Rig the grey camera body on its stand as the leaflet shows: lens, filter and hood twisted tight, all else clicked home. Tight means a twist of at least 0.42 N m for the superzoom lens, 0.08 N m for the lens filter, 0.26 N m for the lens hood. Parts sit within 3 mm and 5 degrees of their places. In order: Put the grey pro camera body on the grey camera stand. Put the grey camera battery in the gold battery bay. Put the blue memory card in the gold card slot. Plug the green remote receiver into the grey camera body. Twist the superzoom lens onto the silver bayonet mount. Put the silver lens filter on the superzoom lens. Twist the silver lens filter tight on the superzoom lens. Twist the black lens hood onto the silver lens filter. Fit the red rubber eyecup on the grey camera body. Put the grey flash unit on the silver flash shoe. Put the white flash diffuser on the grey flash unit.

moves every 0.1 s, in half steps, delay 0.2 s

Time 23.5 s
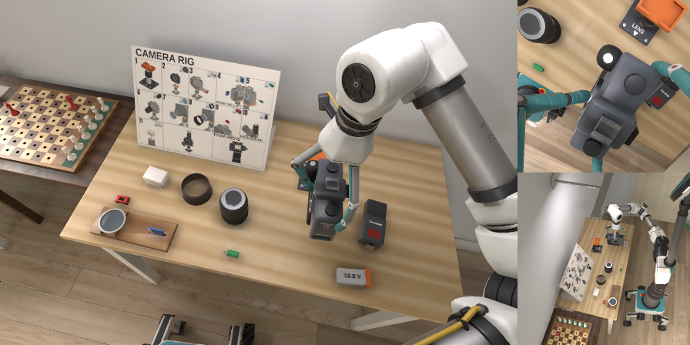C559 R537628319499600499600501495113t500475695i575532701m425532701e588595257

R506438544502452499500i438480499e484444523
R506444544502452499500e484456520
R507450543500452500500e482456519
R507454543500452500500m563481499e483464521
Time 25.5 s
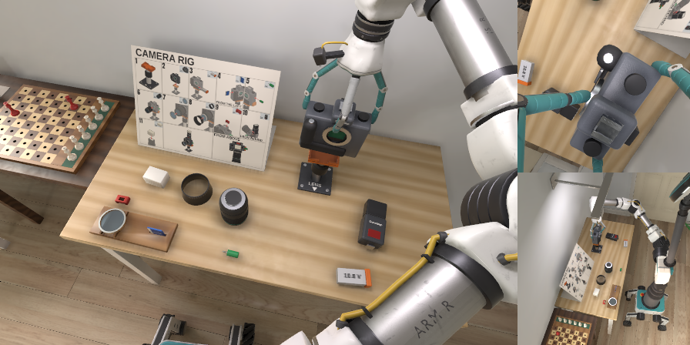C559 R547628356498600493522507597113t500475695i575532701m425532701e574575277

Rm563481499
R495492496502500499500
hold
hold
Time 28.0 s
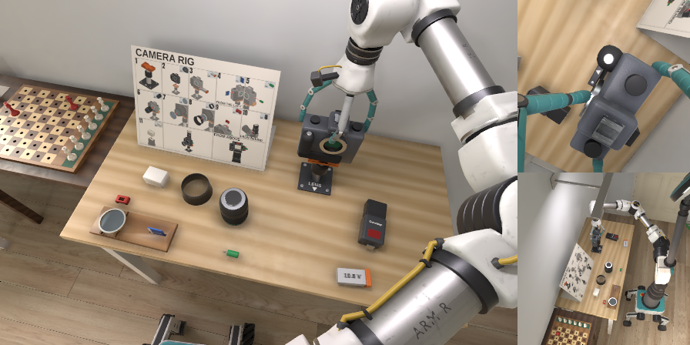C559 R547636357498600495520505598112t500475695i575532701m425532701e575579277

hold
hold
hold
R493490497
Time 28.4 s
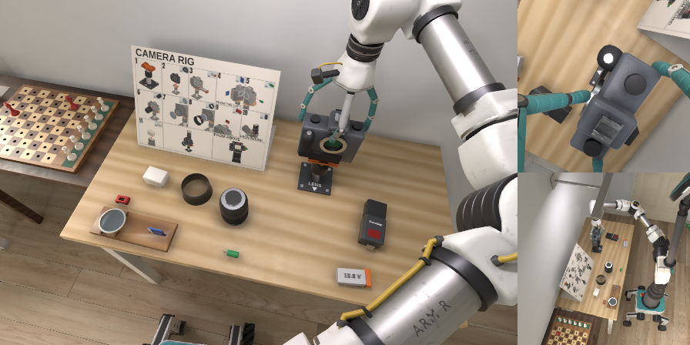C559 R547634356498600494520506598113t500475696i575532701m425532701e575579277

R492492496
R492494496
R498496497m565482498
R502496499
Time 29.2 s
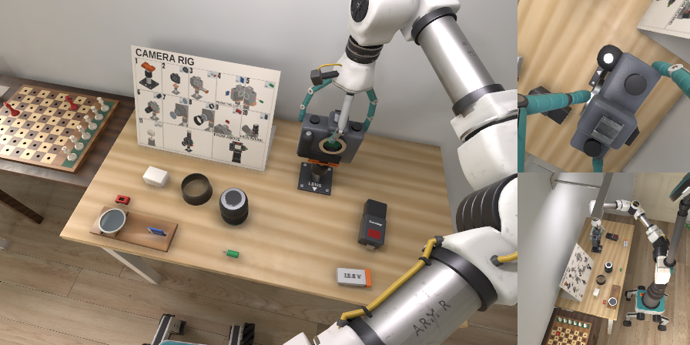C559 R547635357498600494520506598113t500475696i575532701m425532701e575579277

R502496499
R499500498i436482499
R495500496m564482499
R494498494t500512497m565482498
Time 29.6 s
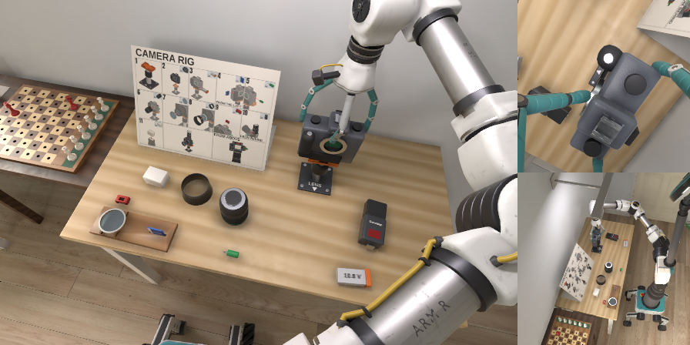C559 R547636357498600494520506598113t500475695i575532701m425532701e576580277

hold
hold
R496508498m564482499
R496518498i435481499
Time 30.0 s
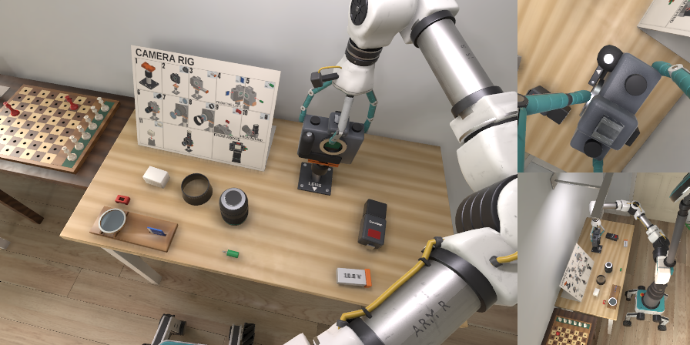C559 R547637357498600495520506598112t500475695i575532701m425533701e576580277

R498522497m565482498
R498526497t500511497
Rm566481498
Rt500514496i439475499m562475499
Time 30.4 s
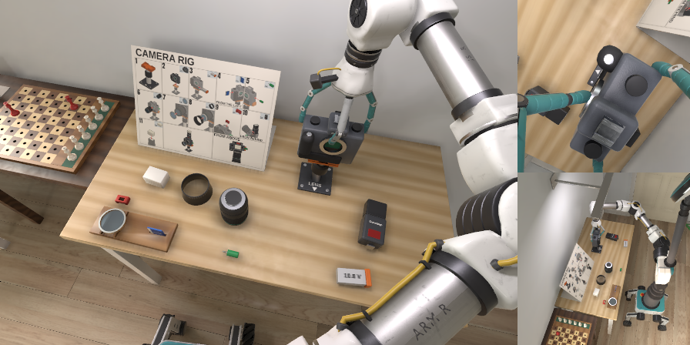C559 R547637357498600496520504598112t500476695i574533701m425533701e576580276

Rt500514496
R499520496496500501500
R499520496
hold
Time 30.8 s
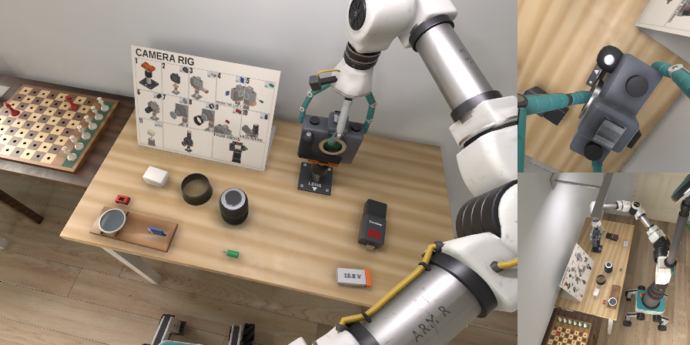C559 R547638357498600497520503598112t500476695i574532701m424531701e576581276

R498522497t500510497i455480502m546480502
R498508497t500504499i485494503m516494503
R498492497t500499500i500501500m500501500e494492506
R498488497t500499500i501501500m499501500e494492506
Rt500498500i501501500m499501500e497490502
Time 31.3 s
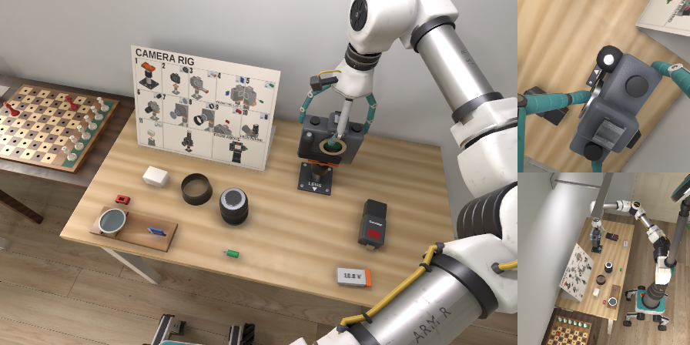C559 R547638357498600496520504598114t500475695i576532701m423532701e576581276

Rt500498500i501501501m499501501
R498490497t500492502i504505501m496505501
R497468499t500478504i506511500m495510500
R498442501t500467504i504511499m496511499
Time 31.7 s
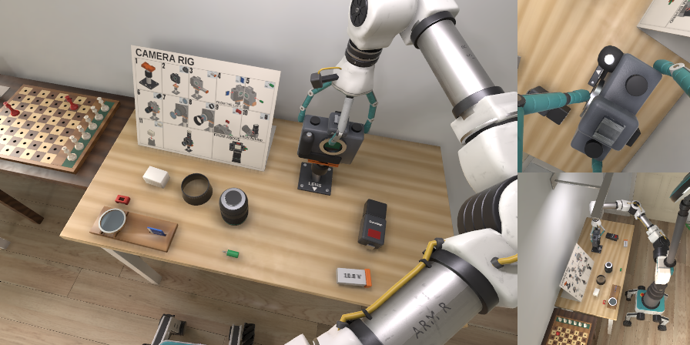C559 R547637357498600495520505598122t500471695i579535701m420535701e576579276

R497420502t500463502i502508498m499508498
R497418502t500465501m500505499
R498432501t500472500i501502499
R498450501t500479500
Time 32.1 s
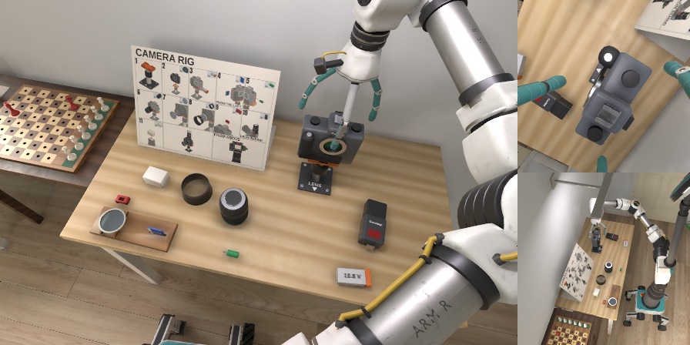C559 R547624357498600495520505598168t500420700i583547700m417547700e573575278

R497470499t500488500i500501500
hold
hold
hold
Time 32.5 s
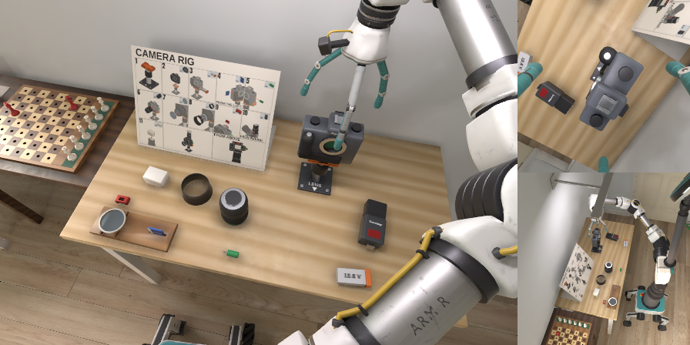C559 R547619358498600495520505598175t500404700i584548699m417548700e572572279

R498498497
R496498491500504500500t500503500i497499500m502499500
R489500452502524503500t500508500i492496500m507496500
R482504411507548507500t500511500i490494500m510495500
R483510384508566509500t500510500i490494500m510495500
R487516379508572512500t500510500i490494500m509495500e569538387
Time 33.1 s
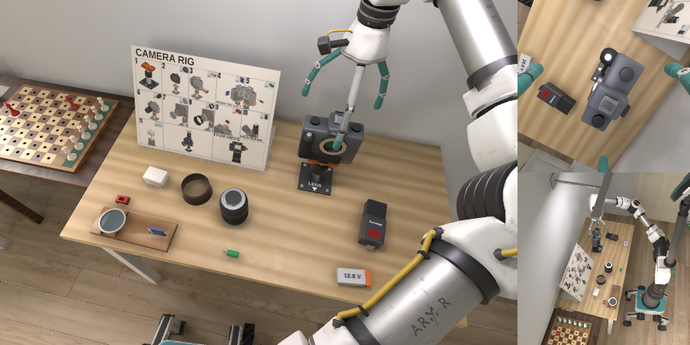C559 R546620354497600496527505596167t500410700i577545700m422545700e576574273

R492524387505574511500t500510500i490494500m509494500e560540388
R498530393502574513500t500510500i490494500m509494500
R503534397500574514500t500510500i490494500m509495500
R508538403497574514500t500510500i490494500m510495500
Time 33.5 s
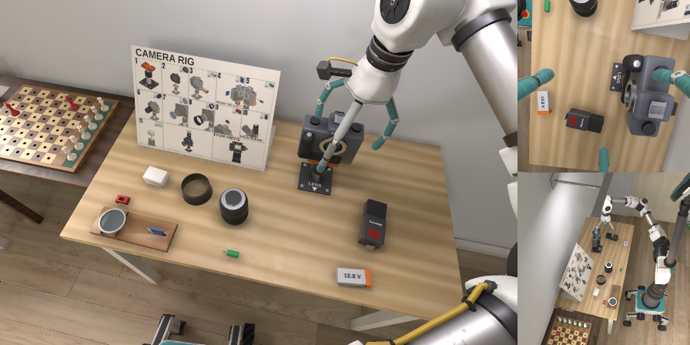C559 R544623335492600504564503576137t500424700i564537700m435537700e587581253

R512542410496574512500t500510500i490494500m510495500
R516544412493574512500t500510500i490494500m510494500
R520546415491574511500t500510500i490494500m510494500
R522550418491574511500t500510500i490494500m510494500
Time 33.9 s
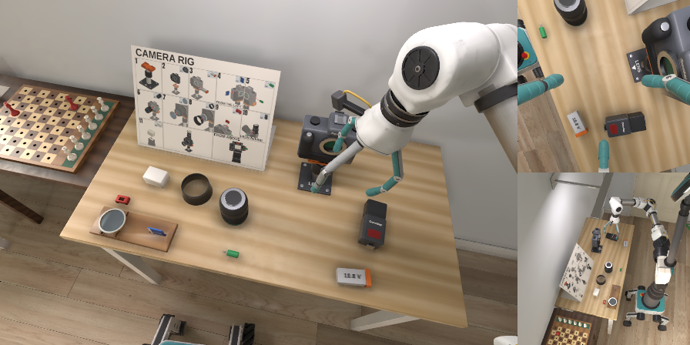C559 R546630319487599508591509541109t500437700i551529700m447531700e593590236

R527552425489574509500t500511500i490494500m510494500
R529556428488574508500t500511500i489494500m510494500
R534558432486574507500t500511500i490494500m510494500e495552412
R537562437486572507500t500512500i495498500m505497500e489554418
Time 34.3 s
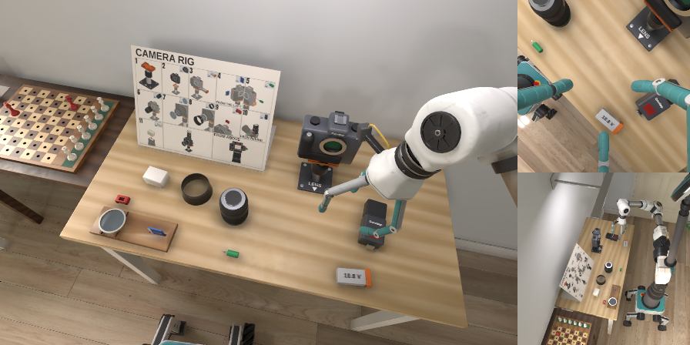C559 R550639305484598510599516497080t500451700i539522700m460523700e594599219

R542566441484572506500t500506500i496498500m505497500e487552422
R546568446483572504500i499500500m501499500
R549570451482572502500t500507498i490494498m510494498
R554576455481572501500t500503500i499500500m502499500
